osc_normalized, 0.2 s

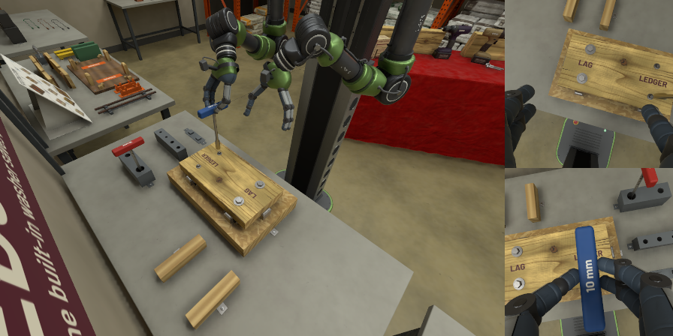R 459 -113 1121, 45 -4 -89, -8 -100 0, 17, tips 0 -17 145, 12 17 147, -12 18 146. L 400 63 1136, 40 13 -91, 18 -98 -6, 120, tips 0 69 145, 12 -68 147, -12 -68 147. Base. Camera 834 429 1525, -49 -47 -73, -71 71 2

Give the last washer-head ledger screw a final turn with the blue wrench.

[-0.001, -0.004, -0.027, 0.000, 0.000, 0.000, 0.96, 0.000, 0.000, 0.000, 0.000, 0.000, 0.000, 0.000, 0.000, 0.000, 0.000, 0.000, 0.000, 0.000, 0.000, 0.000, -0.90, 0.000, 0.000, 0.000, 0.000, 0.000, 0.000, 0.000, 0.000, 0.000, 0.000, 0.000, 0.000]
